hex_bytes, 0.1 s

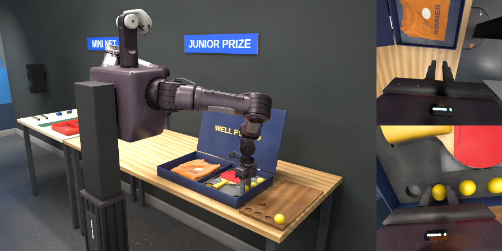R 258 665 1288, 0 100 0, 69 0 72, 34. L -117 443 1594, 5 100 -4, -69 0 -73, 16. Base. Camera 1500, 0 27 96, 100 1 0

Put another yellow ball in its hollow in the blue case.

8008008008007F6801B55800800800800800800DAE800800800
